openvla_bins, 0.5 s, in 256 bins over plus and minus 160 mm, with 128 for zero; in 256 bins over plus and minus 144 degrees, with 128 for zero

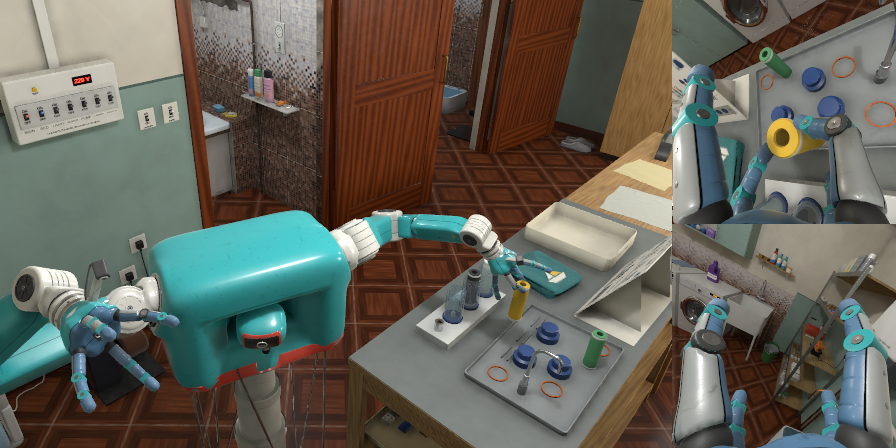R -276 185 742, 79 39 -47, -60 65 -46, 126, tips 0 -73 123, 72 0 123, 0 72 123, -72 0 123. L 520 170 1538, 67 71 23, -23 50 -83, 31, tips 0 22 123, 84 0 118, 0 -23 122, -78 0 121. Base. Camera 1996, 2 -85 -52

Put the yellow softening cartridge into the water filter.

128 128 128 128 128 128 255 128 128 128 128 128 128 128 128 128 128 128 128 54 81 159 128 135 132 33 128 128 128 121 128 131 128 128 128 130 128 128 128 128 128
